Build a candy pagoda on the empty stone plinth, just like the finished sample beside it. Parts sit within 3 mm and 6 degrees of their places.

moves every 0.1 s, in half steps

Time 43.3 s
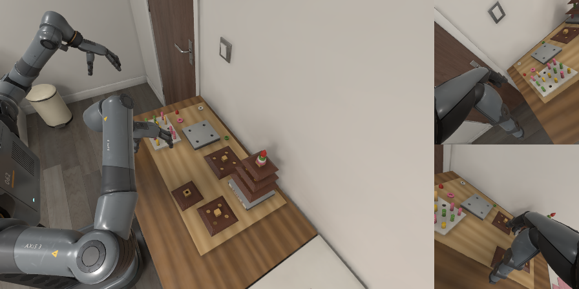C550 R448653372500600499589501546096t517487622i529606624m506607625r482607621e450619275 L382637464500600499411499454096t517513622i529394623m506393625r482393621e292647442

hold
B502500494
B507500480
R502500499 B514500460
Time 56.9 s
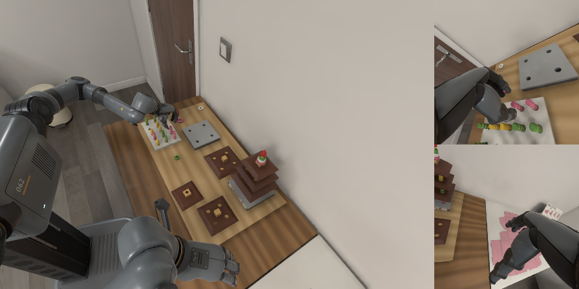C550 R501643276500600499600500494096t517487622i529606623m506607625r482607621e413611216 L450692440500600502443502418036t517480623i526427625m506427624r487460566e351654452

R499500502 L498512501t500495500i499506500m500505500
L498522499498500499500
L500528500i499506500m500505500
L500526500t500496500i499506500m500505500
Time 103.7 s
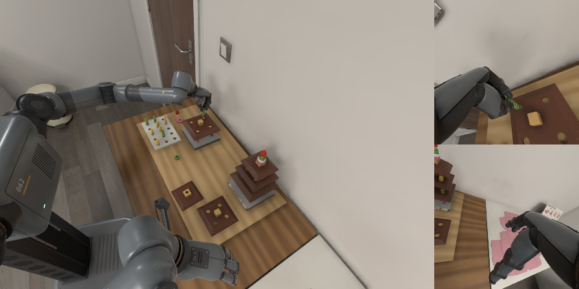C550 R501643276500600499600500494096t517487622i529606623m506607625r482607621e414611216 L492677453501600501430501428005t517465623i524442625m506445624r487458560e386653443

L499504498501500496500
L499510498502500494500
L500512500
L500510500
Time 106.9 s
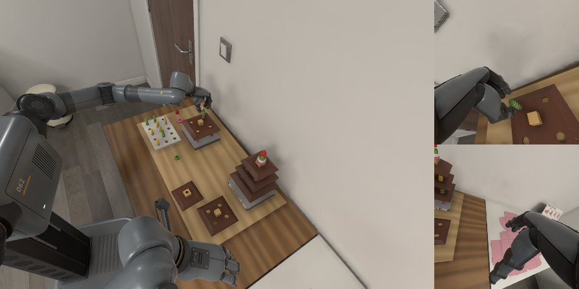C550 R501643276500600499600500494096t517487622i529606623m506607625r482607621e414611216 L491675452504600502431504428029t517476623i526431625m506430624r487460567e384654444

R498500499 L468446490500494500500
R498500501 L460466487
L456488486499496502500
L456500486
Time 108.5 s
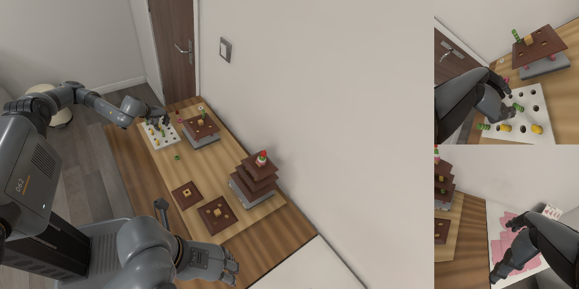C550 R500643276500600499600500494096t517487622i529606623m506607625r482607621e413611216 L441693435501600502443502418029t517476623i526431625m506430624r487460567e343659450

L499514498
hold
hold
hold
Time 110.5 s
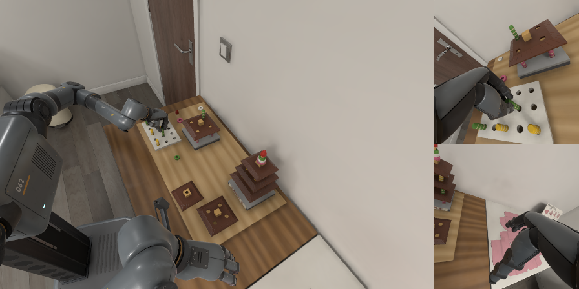C550 R500643276500600499600500494096t517487622i529606623m506607625r482607621e414611216 L442695435501600501443502418006t516467624i524445625m506445624r487460564e343660450

R501500498 L553448503499506502500m500501499r500500498
L571442504499506502500r500499498
L582442503500506500500
L584446503501506498500
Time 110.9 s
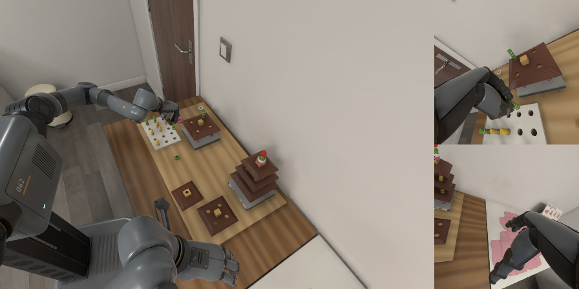C550 R501643276500600499600500494096t517487622i529606623m506607625r482607621e413611216 L458683436500600501439501421006t516468624i524445625m506445624r487459562e358659450

L582448503501506498500
L582450503500508500500
R499500502 L585450506500508500500t502494499m500501500r500500499
L591452507501506498500
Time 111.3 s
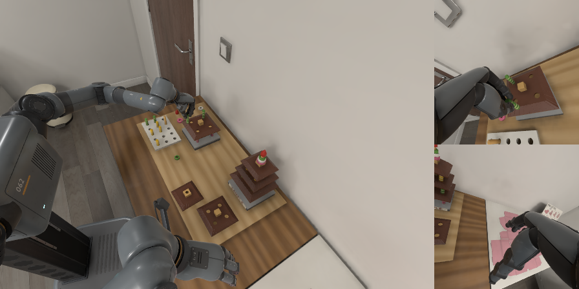C550 R500643276500600499600500494096t517487622i529606623m506607625r482607621e414611216 L476672437499600502435501424005t516467624i524445625m506445624r487459561e377656447

L588462504499506498500r500500498e572470477
L578472502499506498500i500505499
L559482503
L540496504501502498500
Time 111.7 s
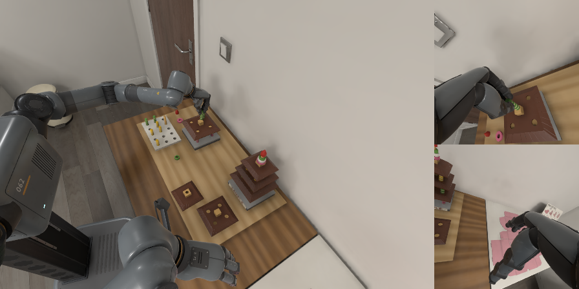C550 R501644276500600499600500494096t517487622i529606623m506607625r482607621e414611216 L492667437500600501433500426005t517467624i524445626m506445624r487459560e391650441

L538508504
L543518503501504498500
L539536502
L527546501501504498500
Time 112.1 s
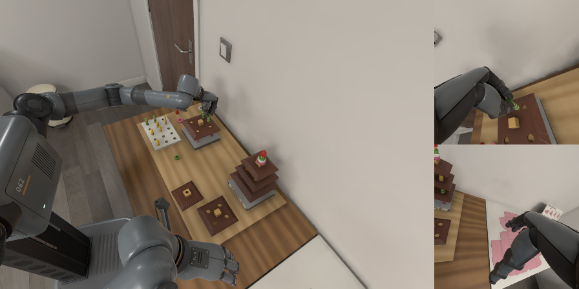C550 R501644276500600499600500494096t517487622i529606623m506607625r482607621e414611216 L500673438500600501431501428005t517467624i524445626m506445624r487459560e396650437

R501498498 L513540499
L502526501
R498498499
hold
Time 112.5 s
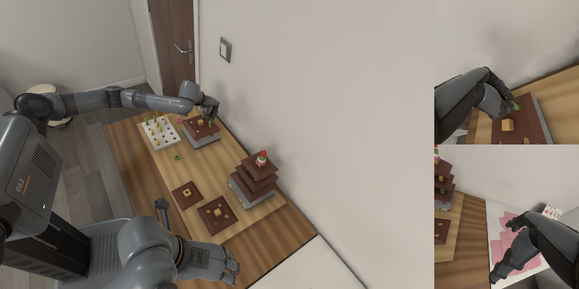C550 R501643276500600499600500494096t517487622i529606623m506607625r482607621e414611216 L501677438501600501430501428005t517467624i524445626m506445624r487459560e396652437

L500500500
hold
hold
L498502499499500496500
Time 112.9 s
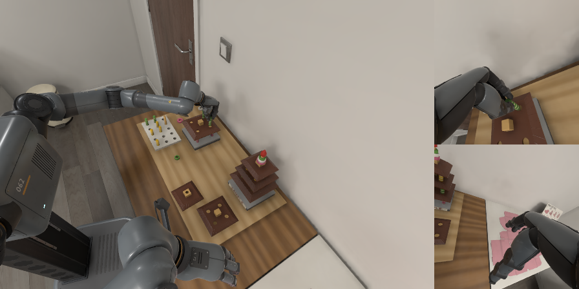C550 R501643276500600499600500494096t517487622i529606623m506607625r482607621e414611216 L501677438501600501430501428005t517467624i524445626m506445624r487459560e396652437

L498502499501500490500
L498502501500500492500
R499500502 L497504503499500496500
L499508502
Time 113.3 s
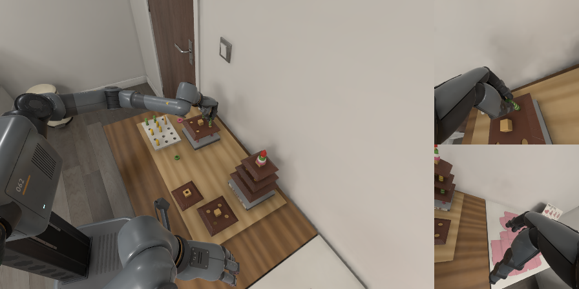C550 R501643276500600499600500494096t517487622i529606623m506607625r482607621e414611216 L501679438506600501430505428005t517467624i524445626m506445624r487459560e393654438

L500510500
R501500498 L501510498
L501506498
L500504500
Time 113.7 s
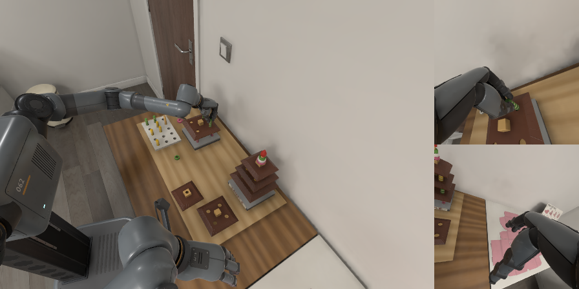C550 R501643276500600499600500494096t517487622i529606623m506607625r482607621e414611216 L501680438506600501430505428005t517467624i524445626m506445624r487459560e393655438

hold
hold
Lt501496499i500504498m500500501
Lt500499500i500501500m500500501
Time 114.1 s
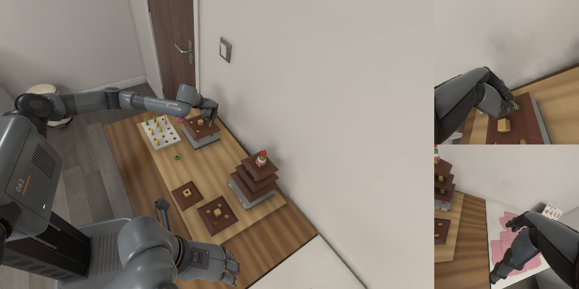C550 R501643276500600499600500494096t517487622i529606623m506607625r482607621e414611216 L501680438506600501430505428005t517467624i524445625m506445625r487459560e393655438

R499500502 L499500502t500501500i500499500m500499500
Li500499500m500499499
Lt500502500i500498500m500498499
Lt500503500i500497500m500497500
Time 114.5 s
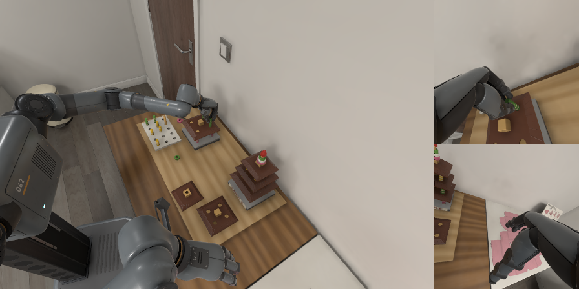C550 R501643276500600499600500494096t517487622i529606623m506607625r482607621e414611216 L501680438506600501430505428008t517469624i524443626m506444624r487459560e393655438

Lt500505499i501493499m500493500r500500501
Lt500509500i501486500m500488501r500501504
Lt500507499i501489499r500501505
Lt500503500r500501505
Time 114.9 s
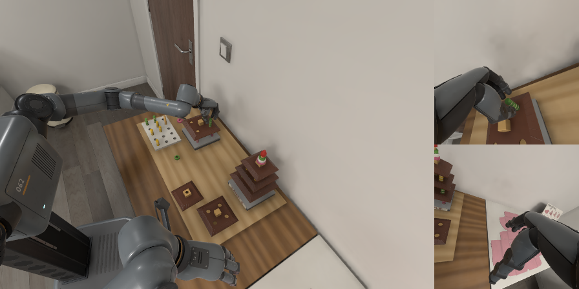C550 R501643276500600499600500494096t517487622i529606623m506607625r482607621e414611216 L501680438506600501430505428028t516476624i525431625m506433625r487460563e393655438

Lr500500503
hold
L500498500
L498486499t500499500i500501500
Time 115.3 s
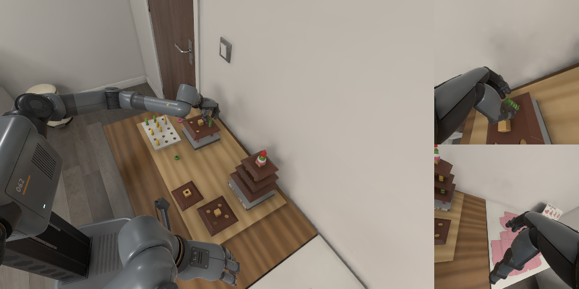C550 R501643276500600499600500494096t517487622i529606623m506607625r482607621e414611216 L501680438506600501430505428029t516477624i526430624m506431625r487460566e393655438

R499500498 L496472499
L483460504500498500500e492482514
L466458510500496500500
R499498502 L457472514500494500500
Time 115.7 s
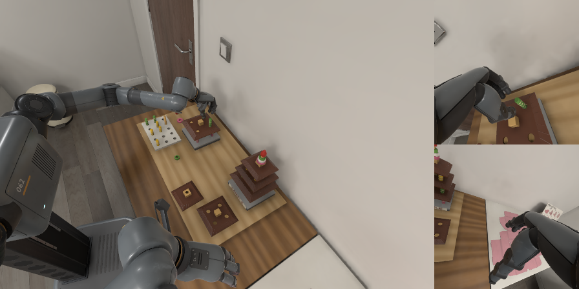C550 R501644275500600499600500494096t517487622i529606623m506607625r482607621e413611216 L496672439507600501432505427028t517476624i526431624m506431625r487460566e391652440

L457490514499496502500
L452502517499496502500
L444506518499496502500
L424514522499494502500
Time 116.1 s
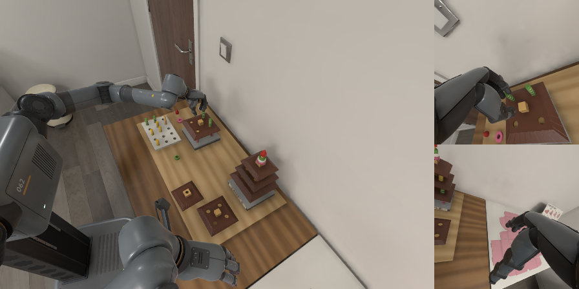C550 R501643276500600499600500494096t517487622i529606623m506607625r482607621e414611216 L484672443506600501434505425028t517476624i526431624m506431625r487460566e382653445

L406522527499492502500
L397528531499490504500
L398528533501490504500e400490528
L401530532501492504500e397486521
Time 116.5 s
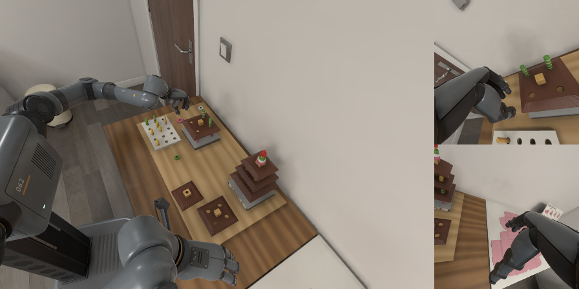C550 R501643276500600499600500494096t517487622i529606623m506607625r482607621e414611216 L465678449504600502439504421028t517476624i526431624m506431625r487460566e362654451

L402534528499492504500e398488513
R499500498 L399534530499492504500
L399534532501492502500
L401536530501490502500
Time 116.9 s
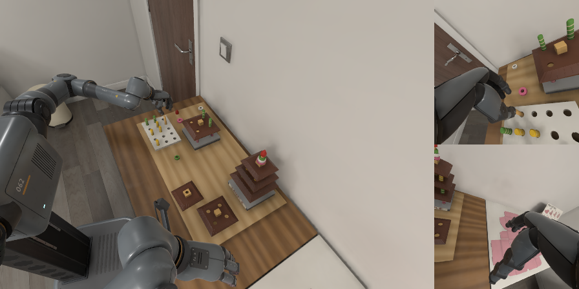C550 R500643276500600499600500494096t517487622i529606623m506607625r482607621e413611216 L441686456503600502444503417028t517476624i526431624m506431625r487460566e339651453

L406540527499490504500
L424538524499492504500
L445532519
L471524509501498502500
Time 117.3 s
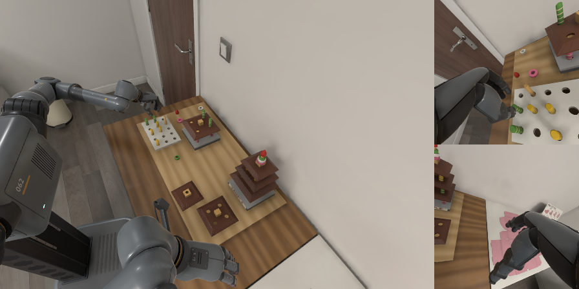C550 R500643276500600499600500494096t517487622i529606623m506607625r482607621e413611216 L426693461501600501448502414028t517476624i526431624m506431625r487460566e322653448

L489518503499498502500
hold
L500504500
hold
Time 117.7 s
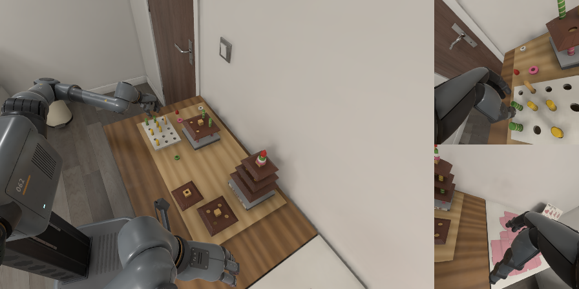C550 R501643276500600499600500494096t517487622i529606623m506607625r482607621e413611216 L425695461501600501449501414028t517476624i526431624m506431625r487460566e321654447

hold
R499500502
hold
hold
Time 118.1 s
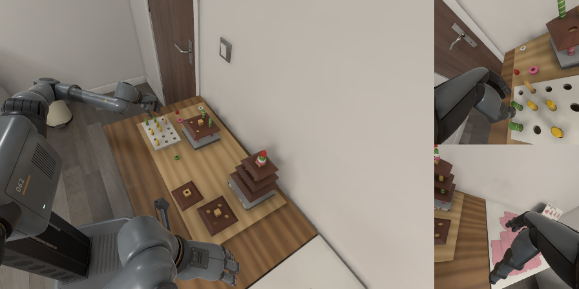C550 R500643276500600499600500494096t517487622i529606623m506607625r482607621e414611216 L425695461501600501449501414028t517476624i526431624m506431625r487460566e321654447

L500498500
hold
hold
hold
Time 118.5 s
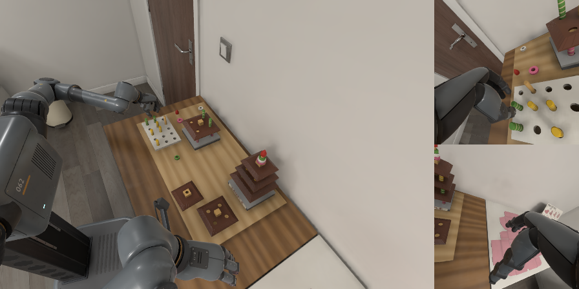C550 R500643276500600499600500494096t517487622i529606623m506607625r482607621e414611216 L425694461501600501449501414028t517476624i526431624m506431625r487460566e321654447

L500512500t500495500i500504500m500506499
L498522499
L498526499t500495500i500504500m500506500e500498500
L498526499t500496500i500504500m500505500
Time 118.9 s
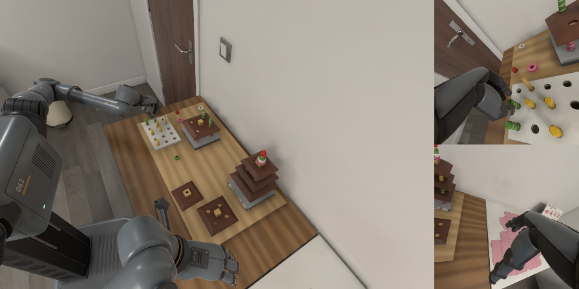C550 R500643276500600499600500494096t517487622i529606623m506607625r482607621e414611216 L425699461501600501449501414018t517471624i525435624m506437625r487460566e321654447

L499520502t500496500i500504500m500505500
R501500498 L500512500t500496500i500504500m500505500
Lt500496500i500504500m500505500
Lt500496500i500504500m500505500
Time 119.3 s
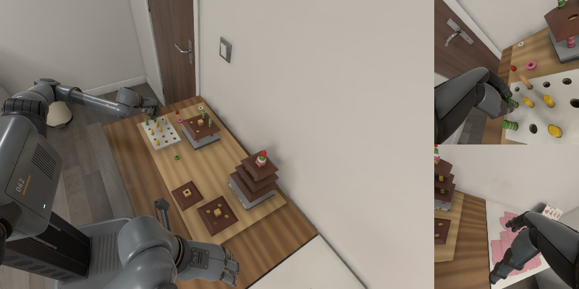C550 R501643276500600499600500494096t517487622i529606623m506607625r482607621e413611216 L425701461501600501449501414008t517466624i525440625m506444625r487460566e320654447

L500500500t500495500i500505500m500505500
L500498500t500498499i500501499m500501499
L500490500t501494498i500502499m500501498r500500498
L500478500i500501499r500500497
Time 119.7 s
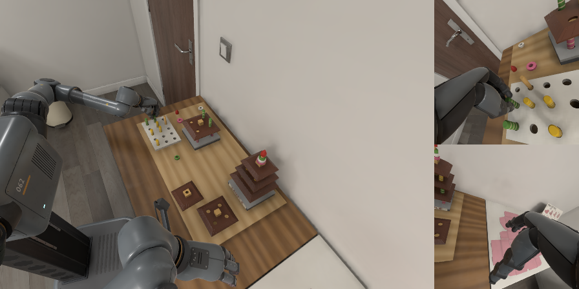C550 R501643276500600499600500494096t517487622i529606623m506607625r482607621e413611216 L425700461501600501449501414006t517465623i525441624m506445624r487460565e321654447

L504458499t501494498i500503499m500503499
L509444496501502502500r500500497
L527432491502506501500
L543430484500506500500e545474524
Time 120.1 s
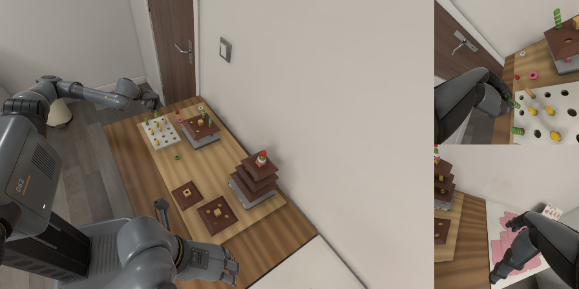C550 R500643276500600499600500494096t517487622i529606623m506607625r482607621e413611216 L429687459501600502447502415005t517464623i525441624m506446624r487460562e324652449

L545444485500506500500t500495499r500499498
L540462488500504500500
L540472488498504499500
R499498502 L545472485498504499500
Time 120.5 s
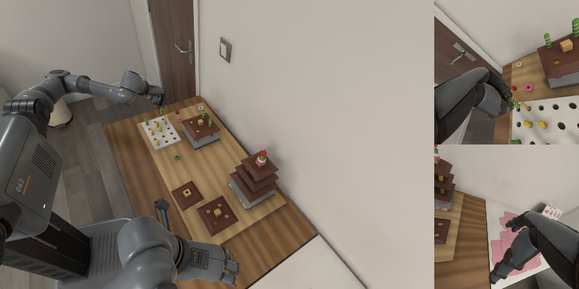C550 R500643276500600499600500494096t517487622i529606623m506607625r482607621e413611216 L439679456500600501444501417005t517464623i525441624m506446624r487459560e334647453

L563472479500506500500
L581474474500506500500
R501502498 L588480473500506500500
L583486474501506498500
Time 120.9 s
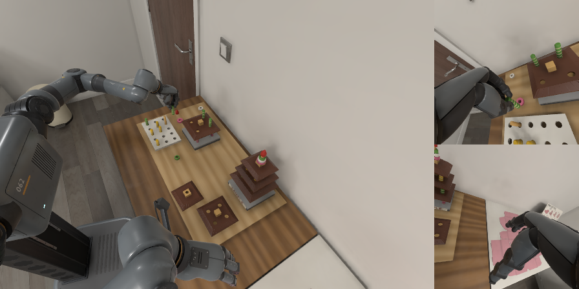C550 R501644276500600499600500494096t517487622i529606623m506607625r482607621e414611216 L456674451499600501440501420005t517464623i525441624m506446624r487459560e352646455

L566492478501506498500
L550496482501506498500
R499498502 L555500481499504498500
L565504480499504498500
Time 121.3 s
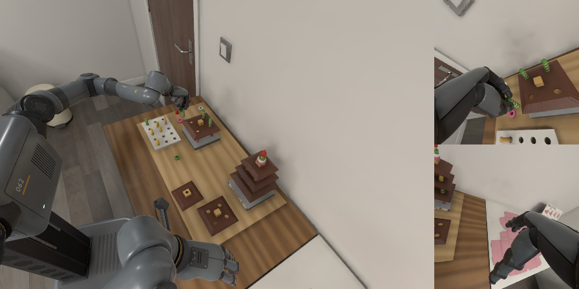C550 R500643276500600499600500494096t517487622i529606623m506607625r482607621e414611216 L466673447500600501438501422005t517464623i525441624m506446624r487459560e366649452

L561510479501506498500
R501502498 L548516483
L525516490500502500500
L507512498
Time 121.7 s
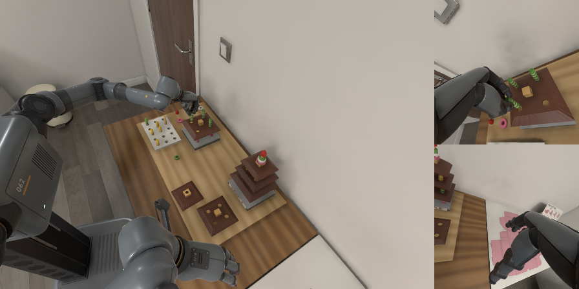C550 R501644276500600499600500494096t517487622i529606623m506607625r482607621e413611216 L477677444500600502436501424005t517464623i525441624m506446624r487459560e376651449

R499498502
L498502501
R500500500
hold
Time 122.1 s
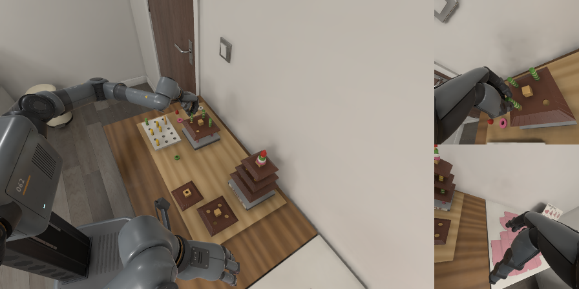C550 R501643276500600499600500494096t517487622i529606623m506607625r482607621e414611216 L477677444500600502436501424005t517464623i525441624m506446624r487459560e375652449

hold
L498504499
L498510499
R501500498 L498514499
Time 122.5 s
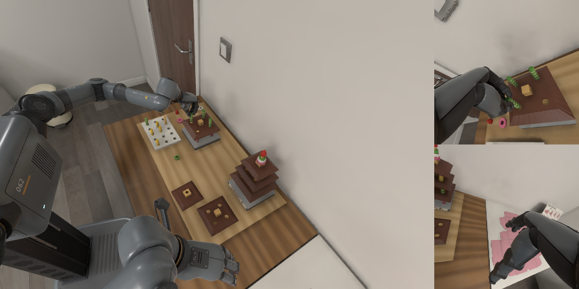C550 R501643276500600499600500494096t517487622i529606623m506607625r482607621e414611216 L477678444500600502436501424005t517464623i525441624m506446624r487459560e375652449

L498512499
L500510500
L500506500
L500504500
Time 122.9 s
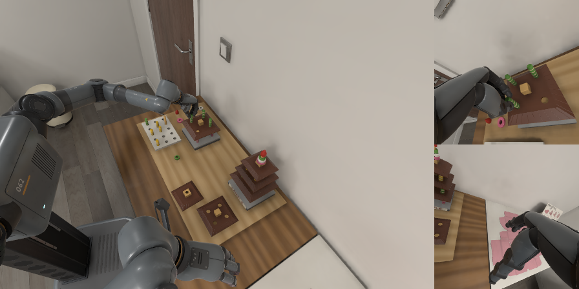C550 R501643276500600499600500494096t517487622i529606623m506607625r482607621e413611216 L477680444500600501436501424005t517464623i525441624m506446624r487459560e374653449

hold
hold
Lt500498500i500502500m500501500
Lt501500500i500500501m500501500
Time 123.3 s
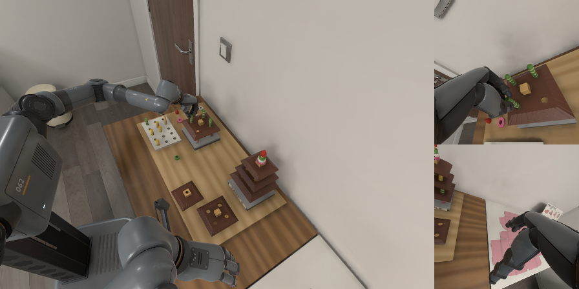C550 R501643276500600499600500494096t517487622i529606623m506607625r482607621e413611216 L477681444500600502436501424005t517465623i525441624m506446624r487459560e374653449

Lt500501500i500499500m500499500
Lt500502500i500498500m500498500
Lt500502500i500497500m500497500
Lt500503500i500497500m500496500
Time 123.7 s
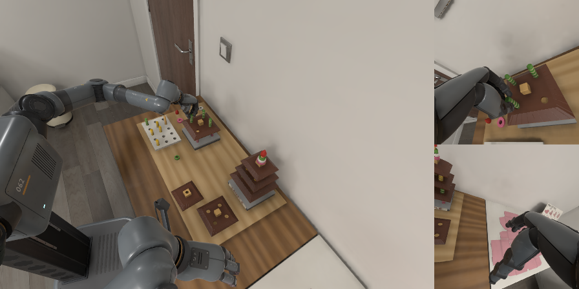C550 R501643276500600499600500494096t517487622i529606623m506607625r482607621e413611216 L477681444500600501436501424010t517467624i525438625m506443624r487459560e374653449

R499498502 L499500502t500508500i501492500m500488500r500501503
Lt500508500i501492500m500488500r500501504
Li500495500r500501505
Lt500503500
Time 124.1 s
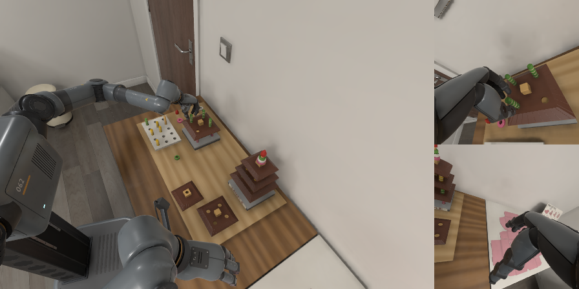C550 R501643276500600499600500494096t517487622i529606623m506607625r482607621e414611216 L477681444500600501436501424027t517475624i526431625m506431624r487460565e374653449

Lr500500502
Lr500500501
L498492499r500500501
L498478499
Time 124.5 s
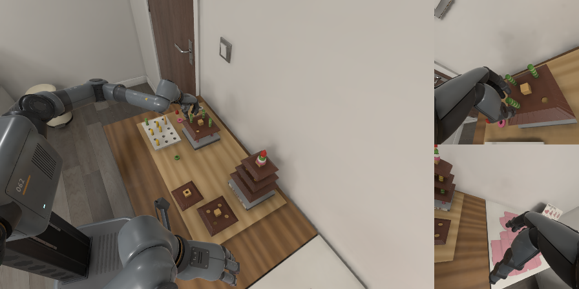C550 R501643276500600499600500494096t517487622i529606623m506607625r482607621e414611216 L476680444500600501436501424028t517476624i526431625m506431624r487460566e374653449

L489466501500494500500
L472458505500486500500
L459464508500482500500
L459480508500484500500e474488512
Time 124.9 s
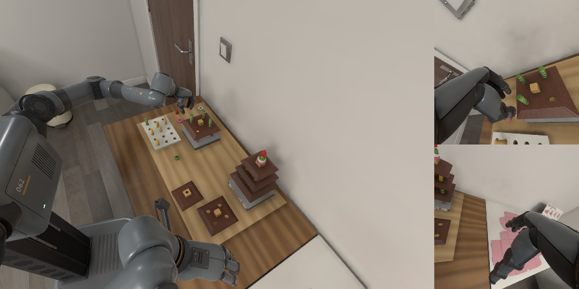C550 R501643276500600499600500494096t517487622i529606623m506607625r482607621e414611216 L471672445501600502442502418028t517476624i526431625m506431624r487460566e373651450

L457496507500486500500
L448504509500484500500
L433514511500480500500
L415524515499474502500
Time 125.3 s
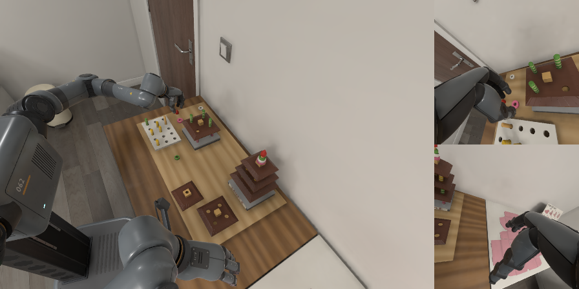C550 R501643276500600499600500494096t517487622i529606623m506607625r482607621e414611216 L457674447501600502455502411028t517476624i526431625m506431624r487460566e364650452

L402532518499470502500
L402536518499468502500e422496507
L409536518499470502500
R501502498 L418536514499472502500
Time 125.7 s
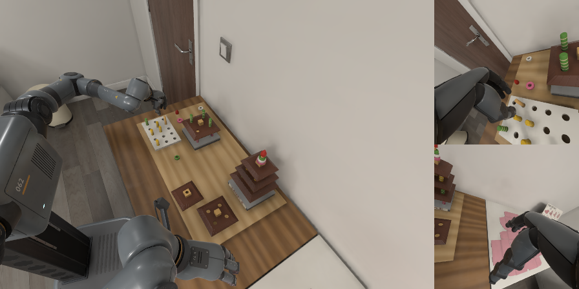C550 R501643276500600499600500494096t517487622i529606623m506607625r482607621e414611216 L437681451500600501477501403028t517476624i526431625m506431624r487460566e347650454

R501502498 L418538514500472500500
L413544517500470500500
L417544516499472502500
L435540512501478502500
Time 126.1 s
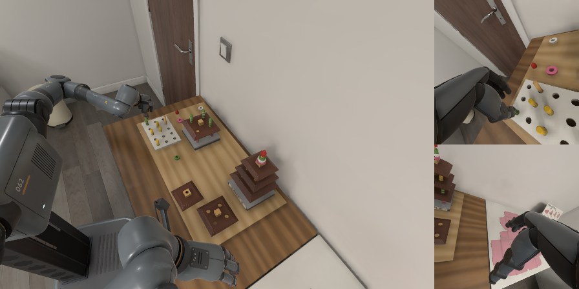C550 R500643276500600499600500494096t517487622i529606623m506607625r482607621e414611216 L419690454500600501497501400028t517476624i526431625m506431624r487460566e332652451

L461532506501486502500
L485522502499492502500e490500497
L498512501
L500506500
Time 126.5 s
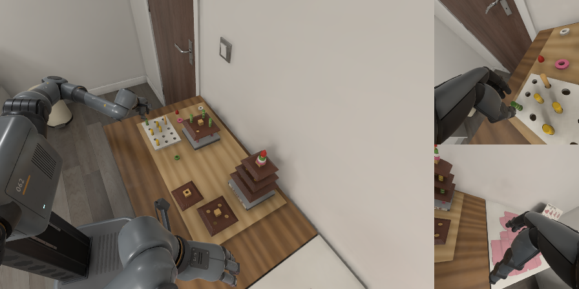C550 R501644276500600499600500494096t517487622i529606623m506607625r482607621e414611216 L416694455499600501502501400028t517476624i526431625m506431624r487460566e328653450

hold
hold
L500510500t500497500i500504500m500503500
L498522501t500494500i499506500m500505500
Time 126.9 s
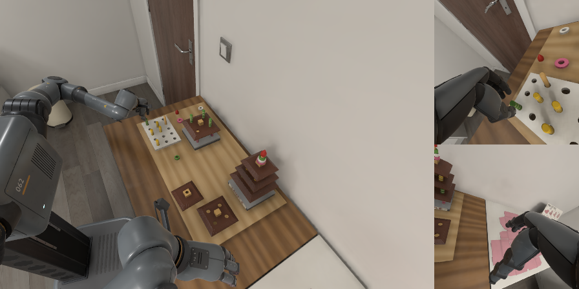C550 R501643276500600499600500494096t517487622i529606623m506607625r482607621e413611216 L416696455499600501502501400025t517474624i525433625m506432624r487460566e328653449

R499500502 L497528503i499506500
L498526501t500495500i499506500m500505500
L498520499t500496500i499506500m500505500
L500510500t500496500i499506500m500505500
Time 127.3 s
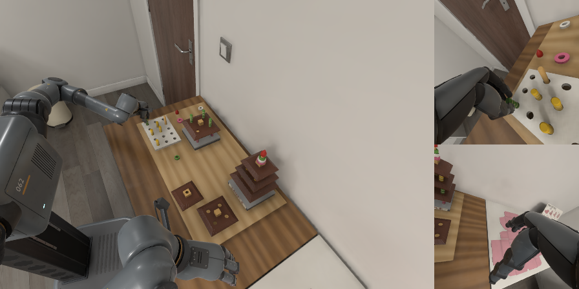C550 R500643276500600499600500494096t517487622i529606623m506607625r482607621e414611216 L415701455499600501502501400014t517469624i525439625m506438625r487460566e327654449

L500504500t500495500i499507500m500505500
Lt500499500i500503500m500505500
Li500501499m500505500
L500500500m500505500
